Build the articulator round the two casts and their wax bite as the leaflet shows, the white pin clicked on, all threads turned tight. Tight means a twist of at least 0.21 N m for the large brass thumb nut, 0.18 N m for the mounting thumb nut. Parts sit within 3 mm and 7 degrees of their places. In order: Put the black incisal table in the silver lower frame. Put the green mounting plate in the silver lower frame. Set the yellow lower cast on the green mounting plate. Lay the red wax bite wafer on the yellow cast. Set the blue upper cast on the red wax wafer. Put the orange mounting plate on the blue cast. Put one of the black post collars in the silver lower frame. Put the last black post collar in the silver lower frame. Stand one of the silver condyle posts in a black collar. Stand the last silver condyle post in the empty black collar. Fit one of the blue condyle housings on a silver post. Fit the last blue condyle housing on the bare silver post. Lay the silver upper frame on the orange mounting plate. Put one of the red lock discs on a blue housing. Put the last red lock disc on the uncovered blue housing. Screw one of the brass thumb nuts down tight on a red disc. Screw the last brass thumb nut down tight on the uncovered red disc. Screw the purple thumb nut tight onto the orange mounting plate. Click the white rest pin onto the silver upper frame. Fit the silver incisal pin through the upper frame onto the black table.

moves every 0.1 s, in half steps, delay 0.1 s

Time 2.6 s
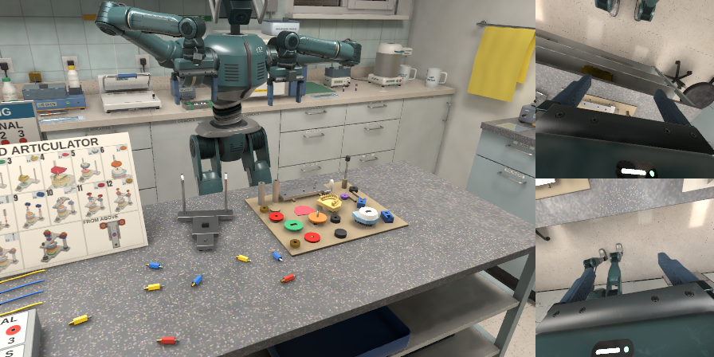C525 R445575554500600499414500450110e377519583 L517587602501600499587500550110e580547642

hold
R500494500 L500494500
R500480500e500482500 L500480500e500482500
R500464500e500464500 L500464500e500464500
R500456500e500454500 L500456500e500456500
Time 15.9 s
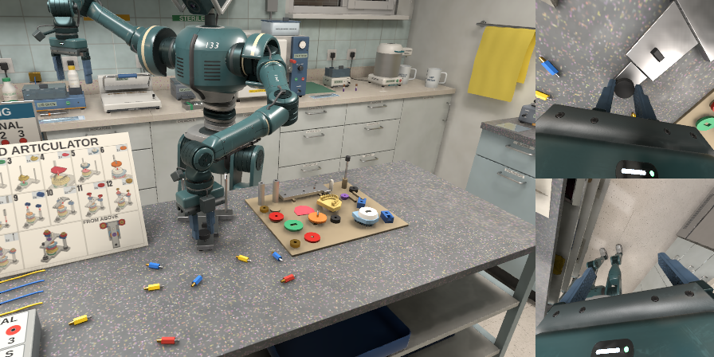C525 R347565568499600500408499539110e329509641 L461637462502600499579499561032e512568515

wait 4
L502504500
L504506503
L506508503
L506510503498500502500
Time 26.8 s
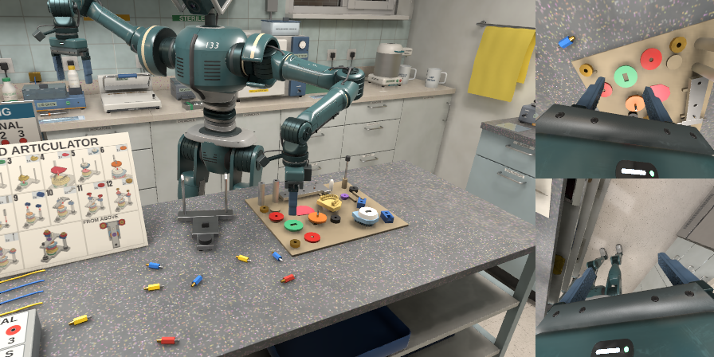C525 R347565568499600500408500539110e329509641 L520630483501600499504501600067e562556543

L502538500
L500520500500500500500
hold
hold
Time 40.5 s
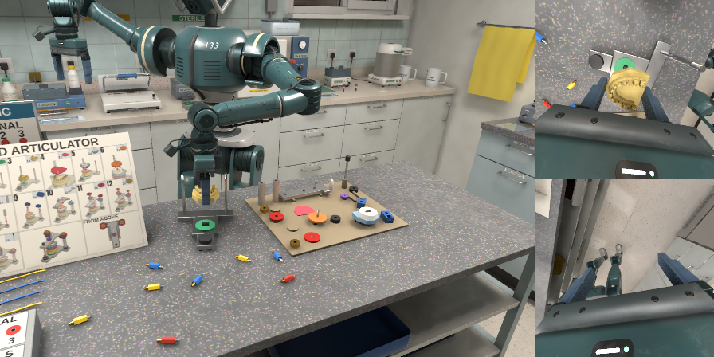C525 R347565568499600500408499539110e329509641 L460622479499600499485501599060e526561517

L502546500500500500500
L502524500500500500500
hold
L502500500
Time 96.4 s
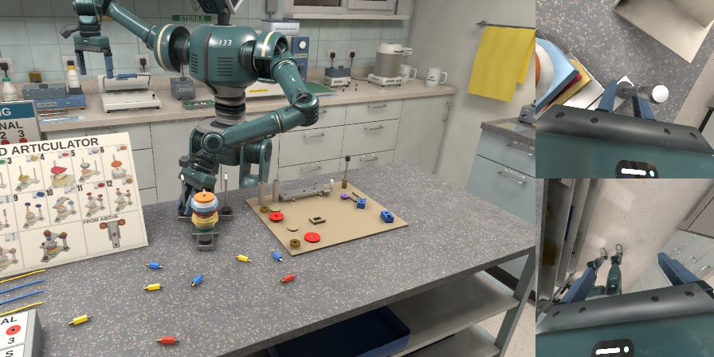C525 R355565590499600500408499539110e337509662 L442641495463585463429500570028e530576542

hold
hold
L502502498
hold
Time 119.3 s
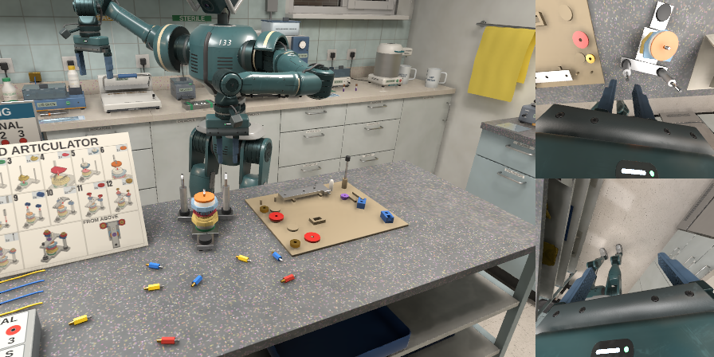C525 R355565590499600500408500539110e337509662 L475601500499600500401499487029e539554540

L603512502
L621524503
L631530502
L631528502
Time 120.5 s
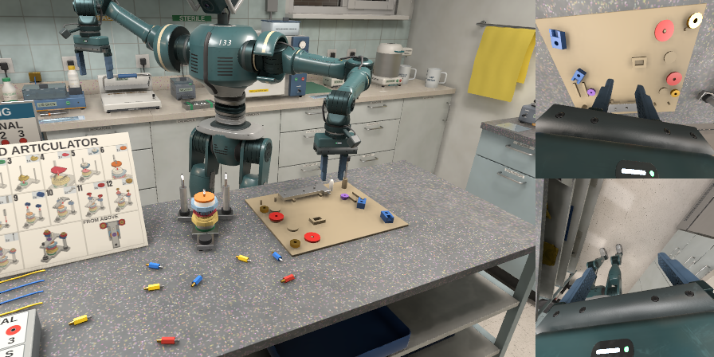C525 R355565590499600500408500539110e337509662 L551614500500600500401500486039e575552571

L629528502
L625528501500498498500
L607532501
L585540501
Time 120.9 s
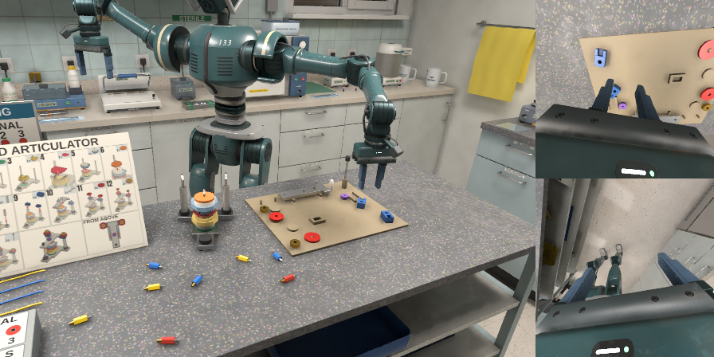C525 R355565590499600500408500539110e337509662 L578621500500600500401500485039e577551574

L555554500
L530566501
L512560500
L504542501
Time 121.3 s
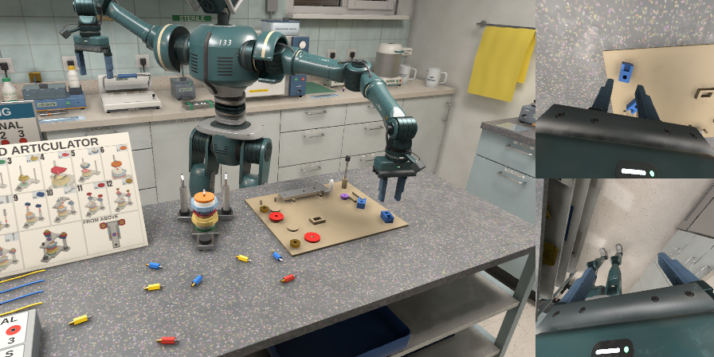C525 R355565590499600500408500539110e337509662 L591632500500600501401500485039e574555570

L500522500
hold
hold
hold
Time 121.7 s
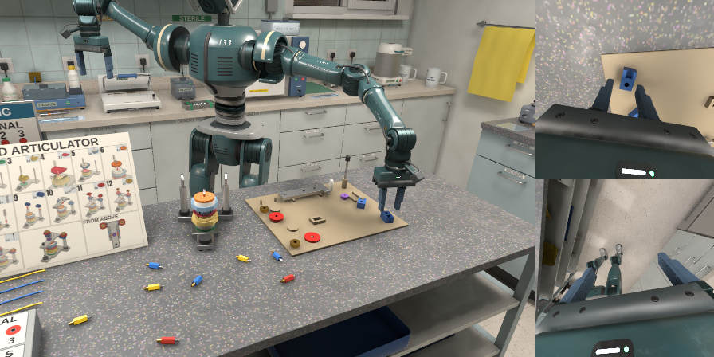C525 R355565590499600500408500539110e337509662 L592638500500600501401500485039e573557568

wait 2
L494512497
L491526495
L492534497498500500500
L498532500
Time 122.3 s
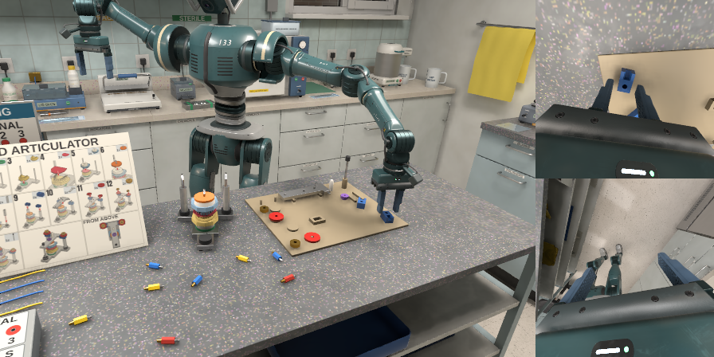C525 R355565590499600500408500539110e337509662 L591640500500600500401500485039e572559567

L500520500
L502508500
hold
L500500500
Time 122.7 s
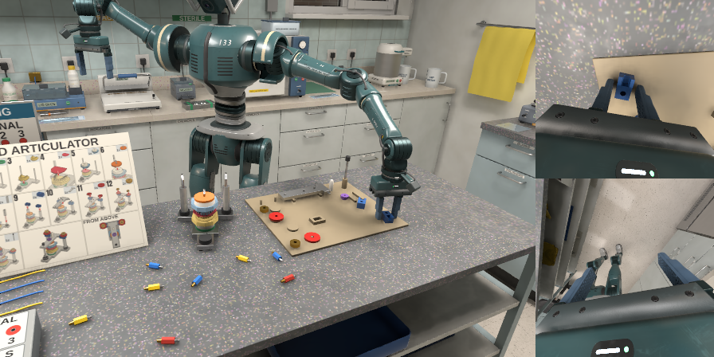C525 R355565590499600500408499539110e337509662 L591645499500600500401500485039e571561566

L500500500500500500461
hold
hold
hold
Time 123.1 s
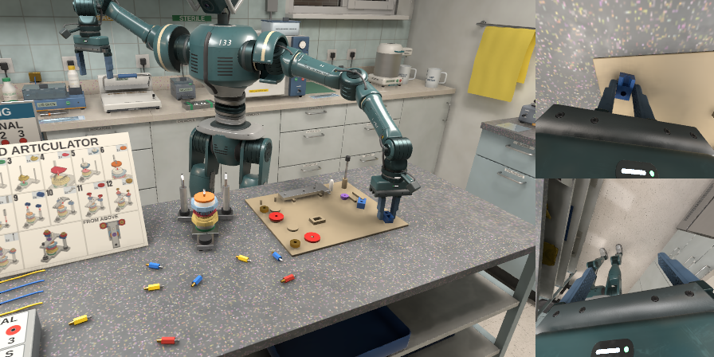C525 R355565590499600500408500539110e337509662 L591645499500600500401500485024e571561566

hold
hold
L498464500
L492428499500502500500
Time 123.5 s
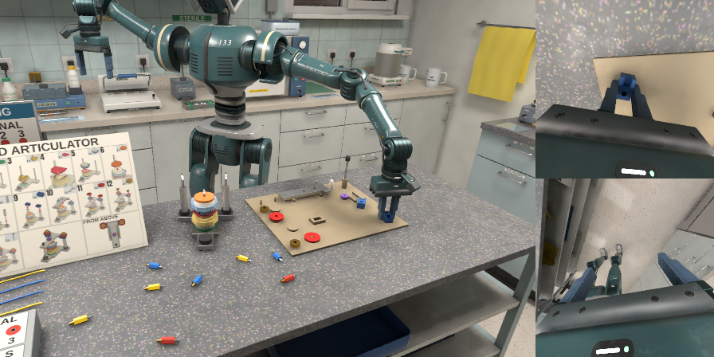C525 R355565590499600500408499539110e337509662 L591644500500600500401500485023e571561566

L476416500500510500500
L452428499502518502500
L419444498502530502500
L391454497502540502500
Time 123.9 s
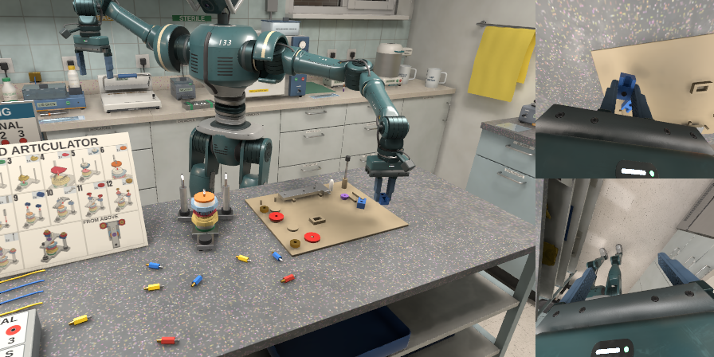C525 R355565590499600500408499539110e337509662 L581627499500600500400500498023e576553572

L377460499500546500500
L372460500500548502500
L370460500502550502500
L371458498502550502500
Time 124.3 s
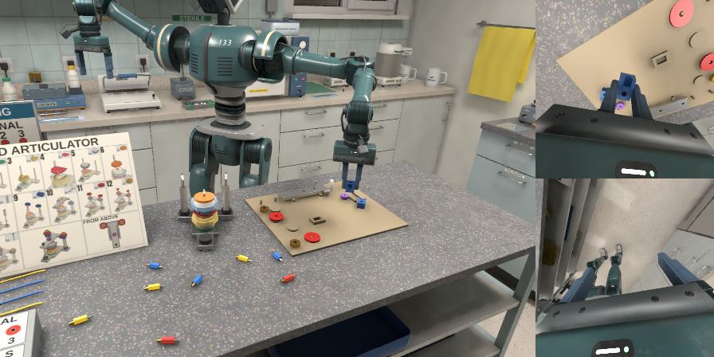C525 R355565590499600500408499539110e337509662 L554618500500600499405500532023e575552572

L371458498500550500500
L371458498500548502500
L368460500502548502500e462504447
L371460498502548500500e452506444
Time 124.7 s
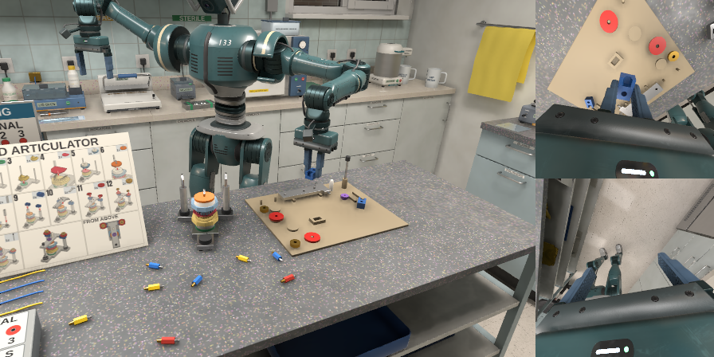C525 R355565590499600500408499539110e337509662 L530610500500600499420500560023e571554566

L371458498500550500500e443506438
L370460500500550500500
L373458498500548502500
L373458498500548502500
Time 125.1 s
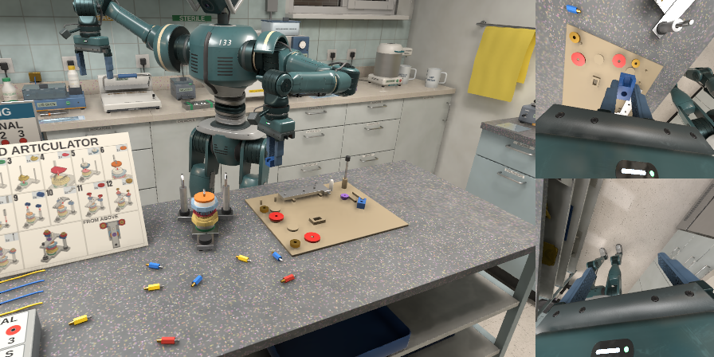C525 R355565590499600500408499539110e337509662 L503601500500600499447501585023e560555553

L383462500502544500500
L395468500500540500500
L413486501500532502500
L435508500500526502500
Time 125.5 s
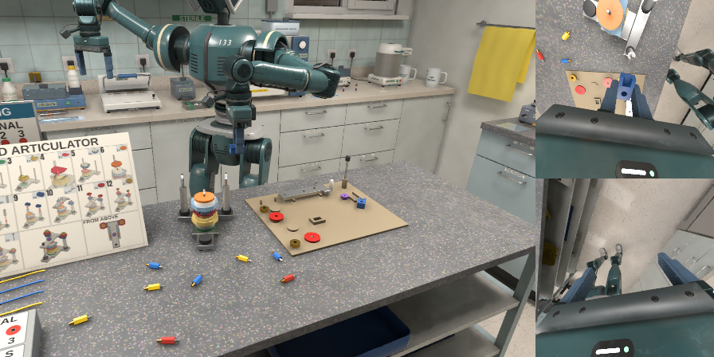C525 R355565590499600500408499539110e337509662 L479593500500600499477501597023e543555542

L460536500500516500500
L480556501500508500500
L494558501
L498542500
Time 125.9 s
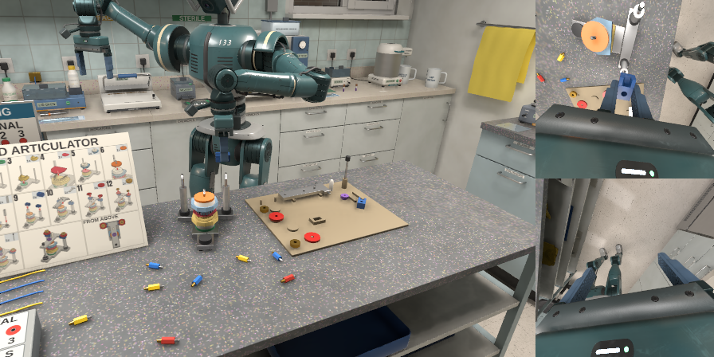C525 R355565590499600500408499539110e337509662 L472601500500600500487500599023e536557539

L500524500
hold
hold
hold
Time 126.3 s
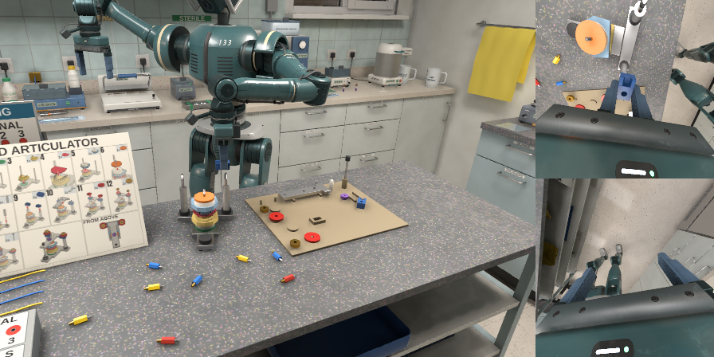C525 R355565590499600500408500539110e337509662 L471606500499600499486500599023e536560540

hold
L500502500
L500506500
L502510500498498500500
L500510500
L500510500
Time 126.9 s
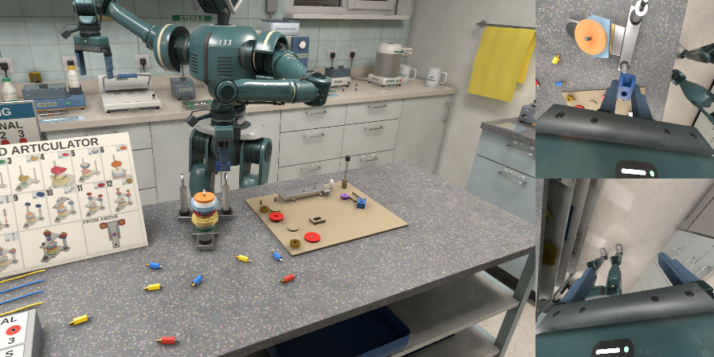C525 R355565590499600500408500539110e337509662 L472607500499600499486501599023e536560540

L500510500
L500510500
L500510500
L500510500
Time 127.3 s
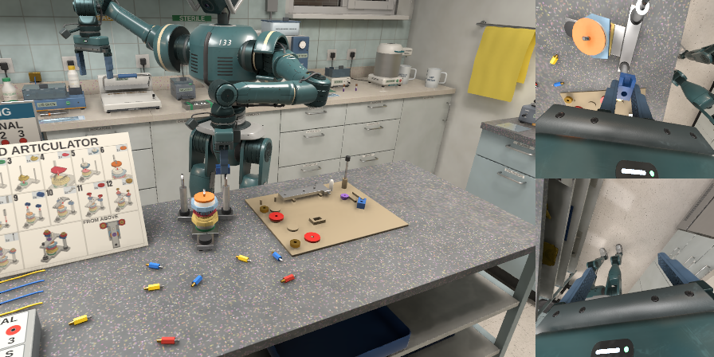C525 R355565590499600500408500539110e337509662 L471609500499600499486501599023e536561540

L500512500
L500512500
L500510500
L500510500
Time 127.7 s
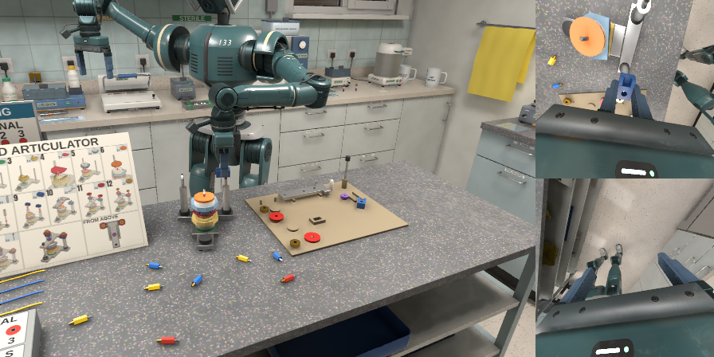C525 R355565590499600500408500539110e337509662 L472612500499600499486501599023e536562540

L500510500
L500510500
L500510500
L500508500
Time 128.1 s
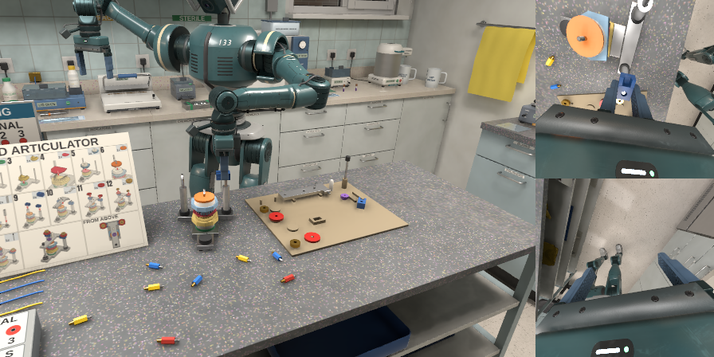C525 R355565590499600500408500539110e337509662 L472614500499600499486501599023e536563540

L500508500
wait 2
L500504500
L502502502
hold
L502504502
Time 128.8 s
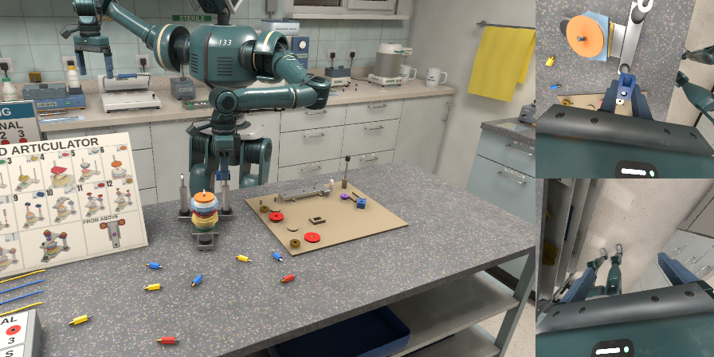C525 R355565590499600500408500539110e337509662 L472614500499600498486502599023e536563540

L502506500
L502508500
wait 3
L500508500
hold
hold
L500506500
L500504498
L502504498
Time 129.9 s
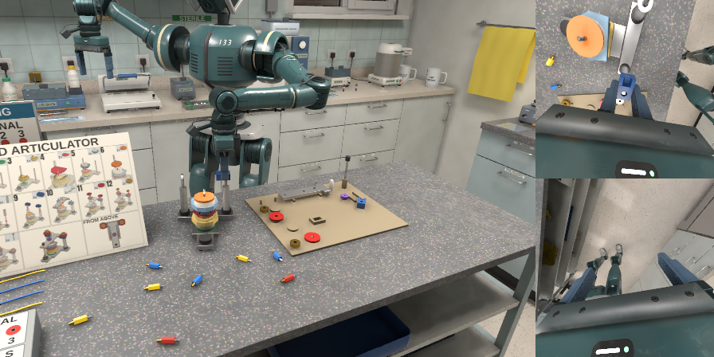C525 R355565590499600500408500539110e337509662 L472614500499600498486502599023e536563540

L502504500
hold
hold
L500500502
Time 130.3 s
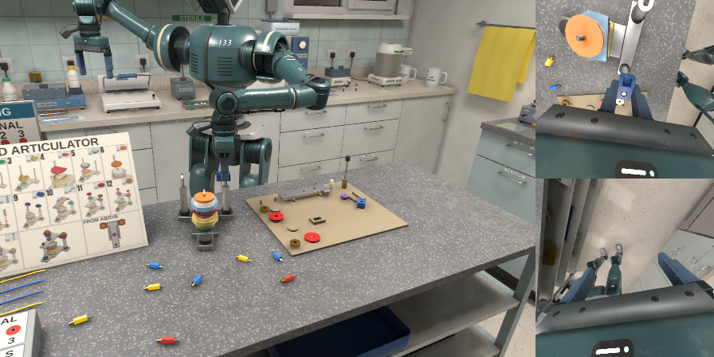C525 R355565590499600500408500539110e337509662 L472614500499600499486501599023e536563540

L499500504
L497500504
hold
L498500502
L496500501
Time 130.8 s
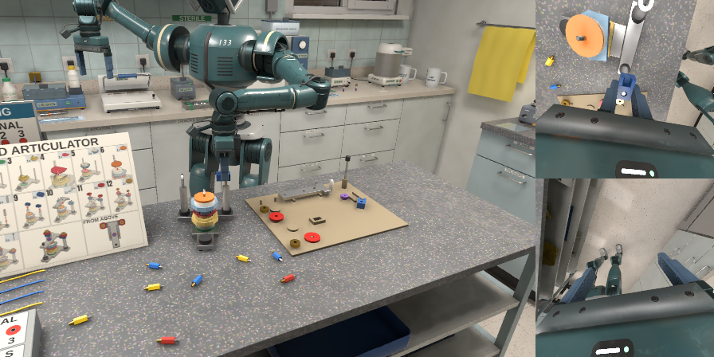C525 R355565590499600500408499539110e337509662 L472614500500600498485502599023e536563540

hold
L498500500
hold
L500500498
hold
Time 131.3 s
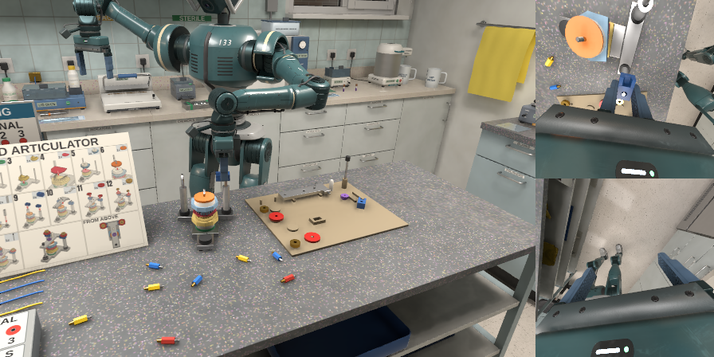C525 R355565590499600500408499539110e337509662 L471615500500600499486501599023e536563540

L502500500
hold
L500502502
hold
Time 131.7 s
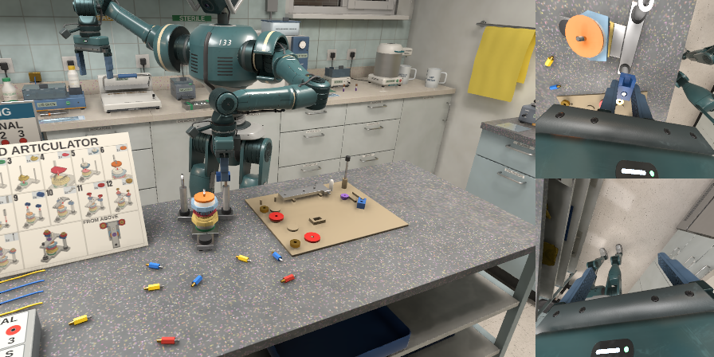C525 R355565590499600500408500539110e337509662 L472615500499600499486501599023e536563540

hold
hold
L500512502
L500524502
L502526500
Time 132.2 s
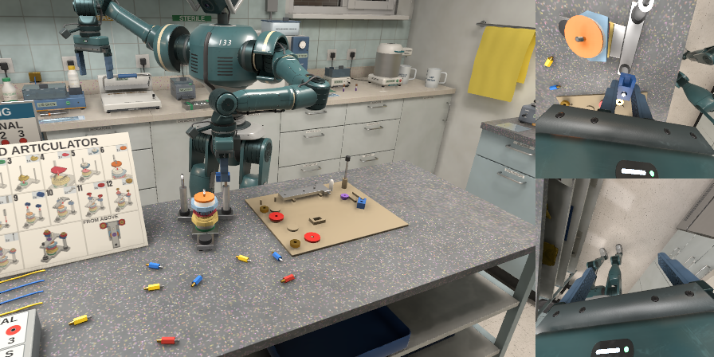C525 R355565590499600500408500539110e337509662 L471616500499600498486502599023e536563540

L500520502
hold
L500504502
hold
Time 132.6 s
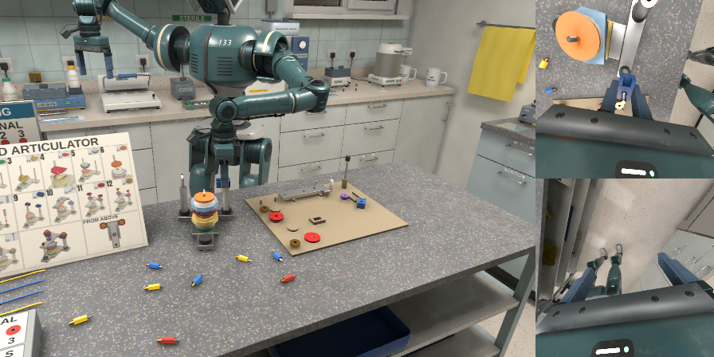C525 R355565590499600500408499539110e337509662 L471620500499600498486502599023e536565541

hold
L500502502500500500511
hold
hold
hold
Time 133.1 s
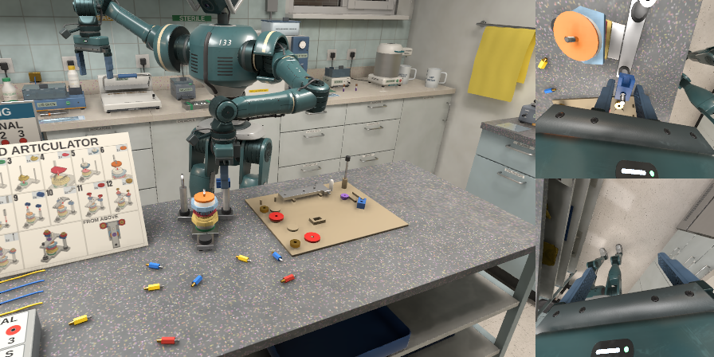C525 R355565590499600500408500539110e337509662 L471620500499600498486502599034e536565541

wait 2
L500464498
L502430498
L512424502
L527442506502504500511
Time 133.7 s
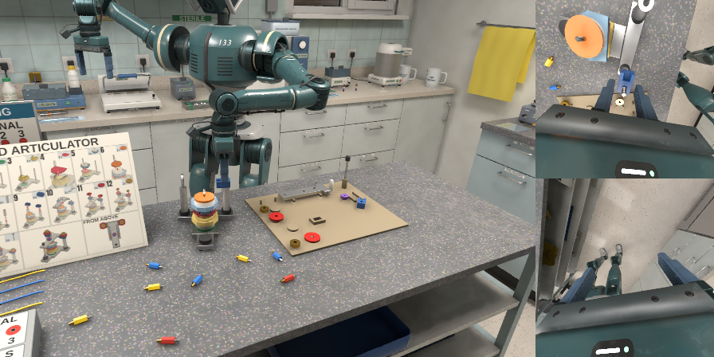C525 R355565590499600500408500539110e337509662 L472611500499600498486502599034e537561540

L555468509502508500500
L583494515500510500500
L606514521500514500500
L622522523502516500500
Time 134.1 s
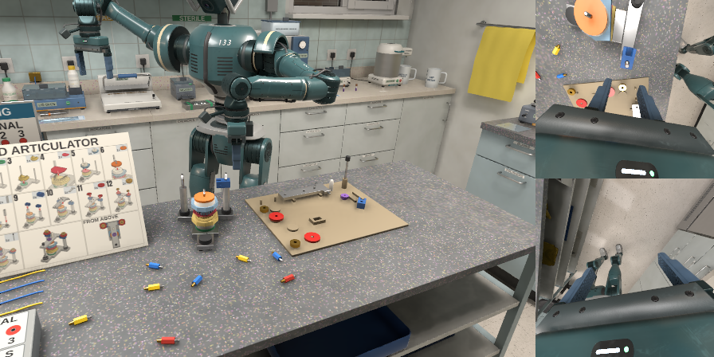C525 R355565590499600500408500539110e337509662 L483605502499600498490501600045e546559544

L629526526502516498500
L629526526502516498500
L629526526502518500500
L630526524500518500500
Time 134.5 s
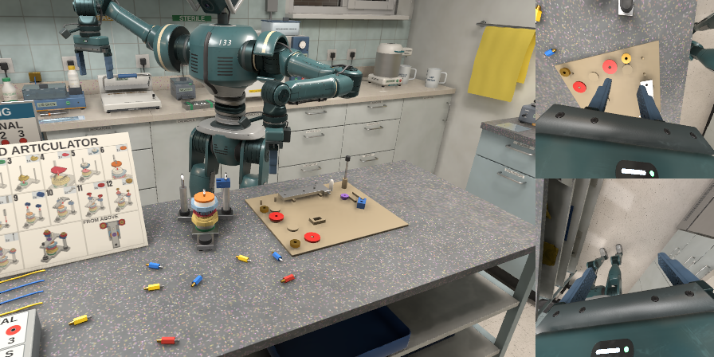C525 R355565590499600500408500539110e337509662 L509611507499600499502501600045e565557559

L629526526500516498500
L629524526502516498500
L629524526502516500500
L628526524500518500500
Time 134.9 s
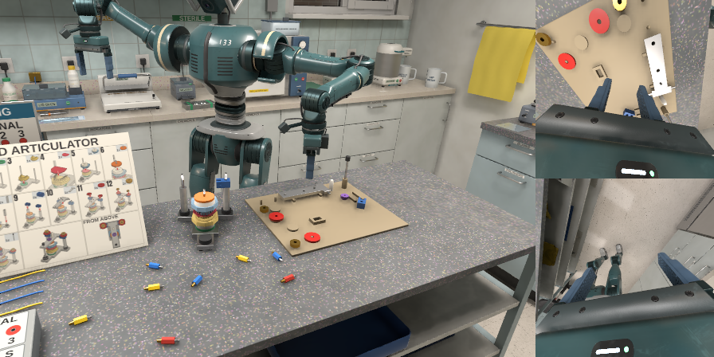C525 R355565590499600500408500539110e337509662 L537616512500600500515500599045e577551575

L628526524500518500500e524476554
L624526525500516498500e516484543
L604530520500514498500
L584538517502510498500
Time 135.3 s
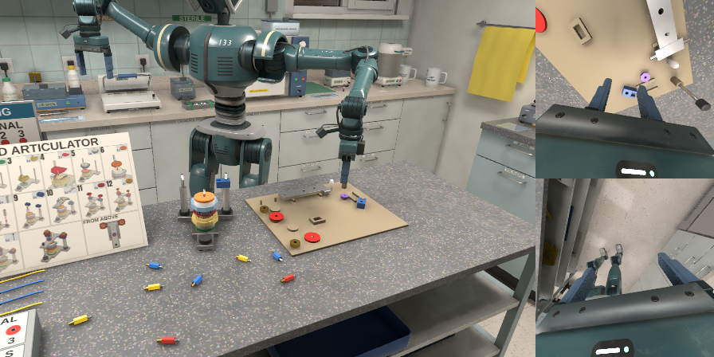C525 R355565590499600500408500539110e337509662 L563622517499600500527500596045e582545587

L555552511500506500500
L531564507500504500500
L512558504
L502542500
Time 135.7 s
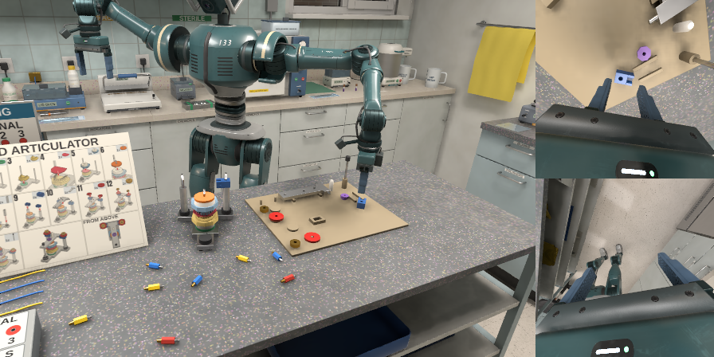C525 R355565590499600500408500539110e337509662 L576633519499600500532500595045e582545587

L498522500
hold
hold
hold
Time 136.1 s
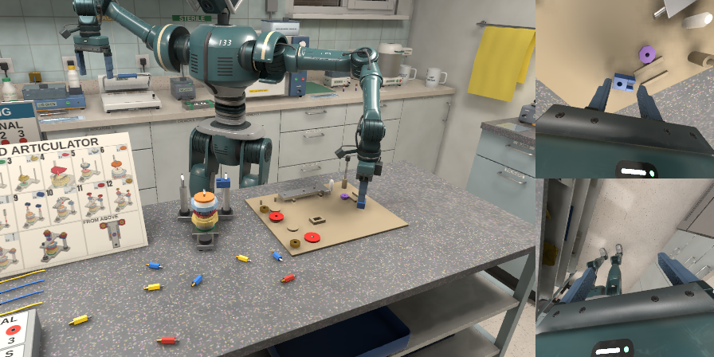C525 R355565590499600500408500539110e337509662 L577639519500600501532500595045e582547585

L500500500
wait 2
L500514498
L501528496498498500500
L501532496
L502526498
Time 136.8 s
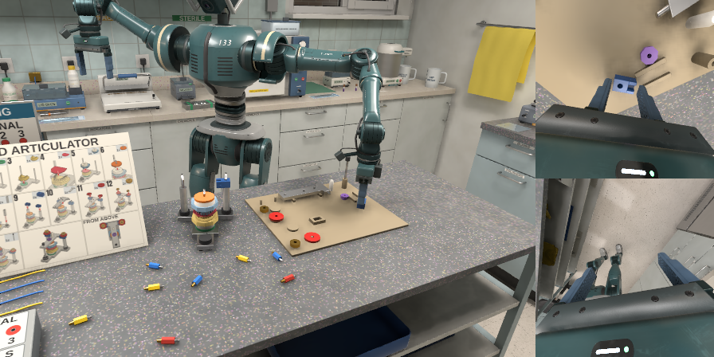C525 R355565590499600500408500539110e337509662 L577641519500600500532500595045e581547583

L500514500
hold
hold
hold
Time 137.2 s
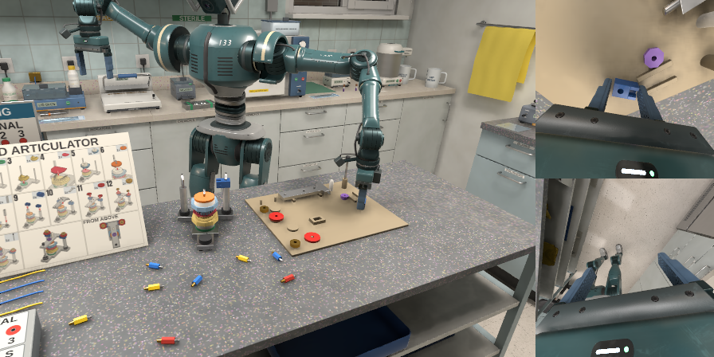C525 R355565590499600500408500539110e337509662 L577645519500600500531500595045e581549582

L500500500500500500460
L500500500500500500460
L500500500500500500460
L500500500500500500490
L500500500500500500490
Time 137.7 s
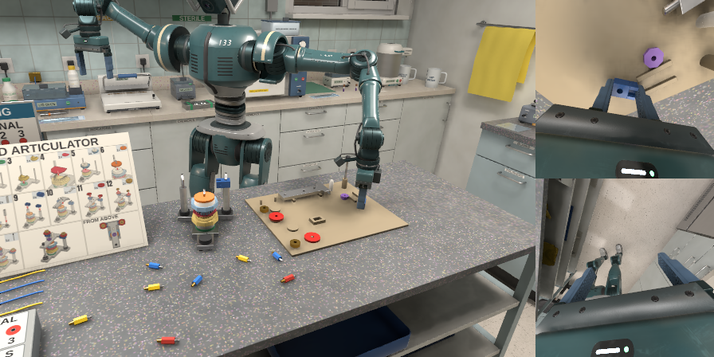C525 R355565590499600500408500539110e337509662 L577645519500600500531500595038e581548582

L500500500500500500490
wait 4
L498464500
L492428499500502500500
L477418494500506500500
L453432491502512500500
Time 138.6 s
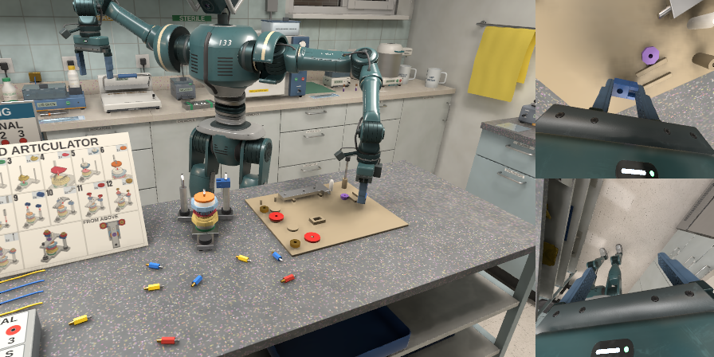C525 R356565590499600500408499539110e337509662 L576638519500600499532500595038e582546585

L422448484502518500500
L394458479500524500500
L376462477500528500500
L372464476500530500500
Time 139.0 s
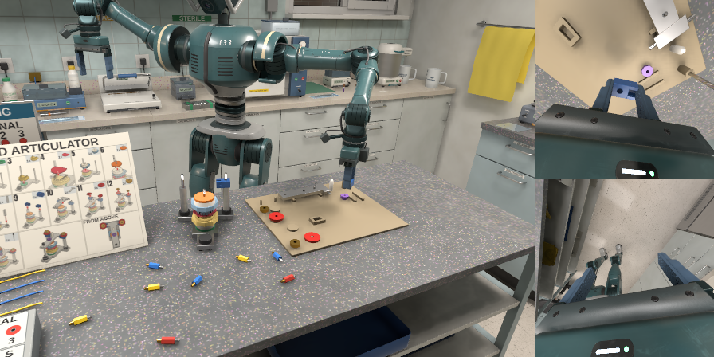C525 R355565590499600500408499539110e337509662 L561625516500600500544500590038e581546585

L372464476502532502500
L372464476502532502500
L372464476500530500500e457526426
L370464476500530500500e449520425
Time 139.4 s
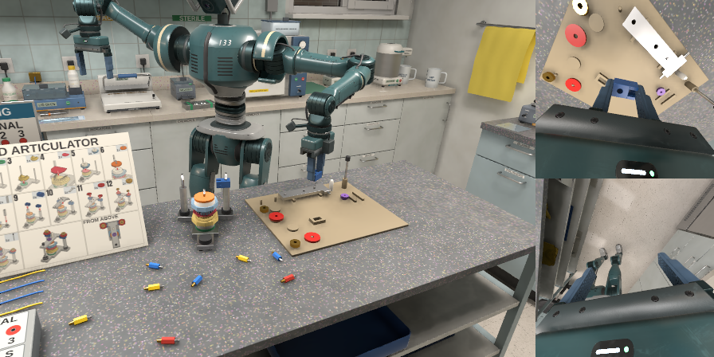C525 R355565590499600500408499539110e337509662 L534617511500600500563500578038e576552573

L370462476500530502500
L372464478500530502500
L372464476500530500500
L372462476500530500500
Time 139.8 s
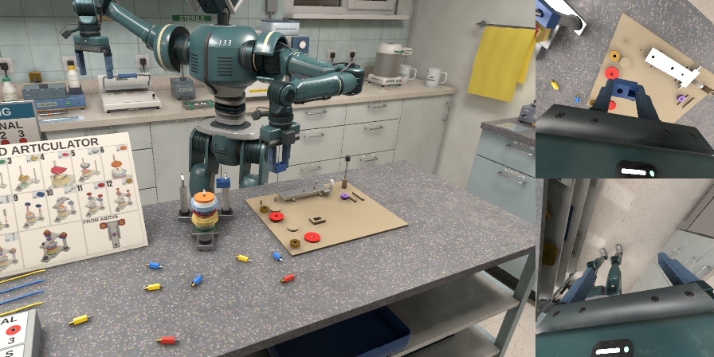C525 R355565590499600500408499539110e337509662 L507609507500600500579500562038e563556557

L372462476500532502500
L372464476500532502500
L372464476500530500500
L372464478498530500500
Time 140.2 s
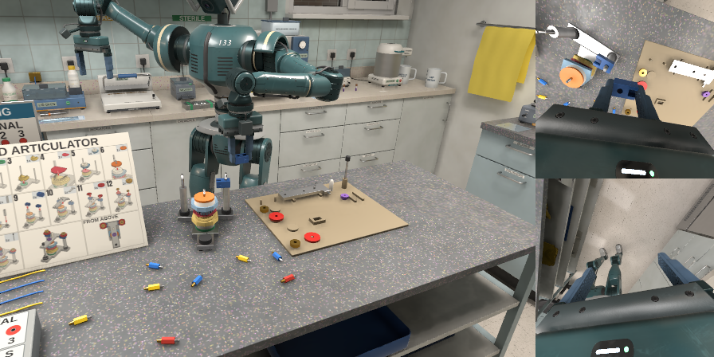C525 R355565590499600500408499539110e337509662 L480601502500600500591500542038e543557542

L384466480498528502500
L396472482500526502500
L415488485500520502500
L433508488498516502500
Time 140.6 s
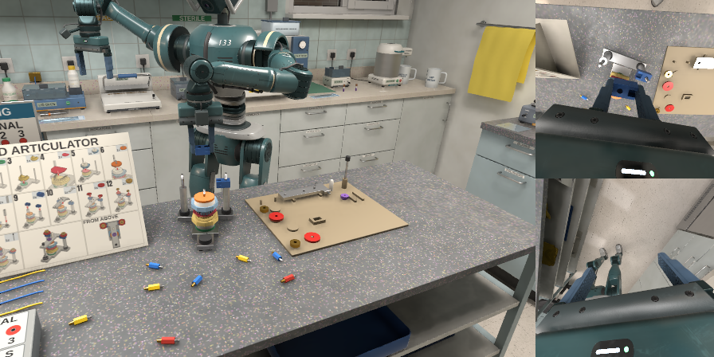C525 R355565590499600500408499539110e337509662 L452593497500600500598500521038e514553534

L461538492498510500500
L483558495
L494558499
L498542500500500502500
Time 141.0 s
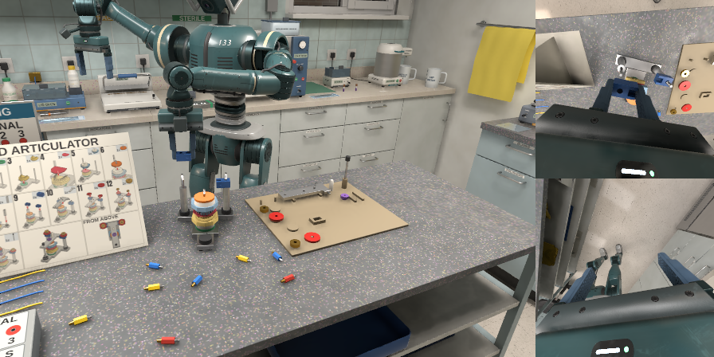C525 R355565590499600500408499539110e337509662 L445600496500600500599500515038e509556534

L500522500
L502508500
hold
hold
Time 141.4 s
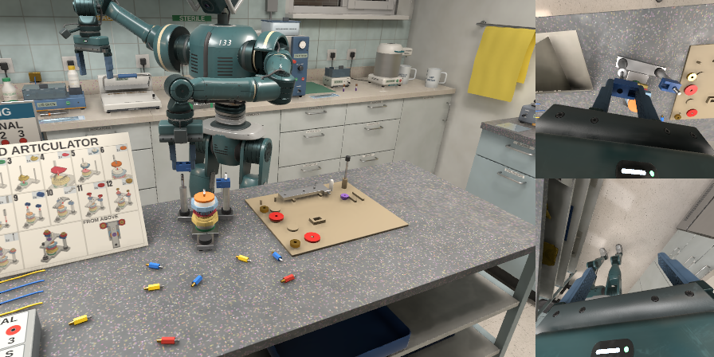C525 R355565590499600500408500539110e337509662 L444606496499600499599501515038e510559535

hold
L500502500
L500506502500502500500
L500508502498502500500
L502510502498502500500
